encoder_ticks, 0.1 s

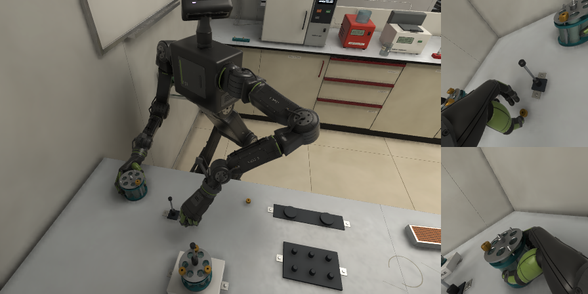R joints 13 8 -40 93 -4 -22 90, 514 87 36, 30 88 -36, 95 -28 13, 72, tips 15 10 125, 21 103 125, 4 90 126, -13 93 122, -27 93 108. L joints 98 80 -122 112 57 -34 39, 448 366 44, 0 0 -100, -98 19 0, 30, tips 15 -24 125, 24 -69 125, 6 -70 126, -10 -40 66, -21 -40 59. Torso joints 451. Base. Camera 726 740 824, -54 -49 -69, -68 73 1
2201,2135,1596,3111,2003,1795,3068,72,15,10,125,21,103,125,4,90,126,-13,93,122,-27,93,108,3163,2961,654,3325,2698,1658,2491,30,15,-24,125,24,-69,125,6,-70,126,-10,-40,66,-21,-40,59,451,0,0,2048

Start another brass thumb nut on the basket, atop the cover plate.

2201,2135,1596,3111,2001,1794,3067,57,16,36,122,22,92,128,4,82,125,-12,89,123,-27,93,108,3152,2959,655,3330,2666,1657,2521,30,15,-24,125,24,-69,125,6,-70,126,-10,-40,66,-22,-40,59,451,0,0,2048
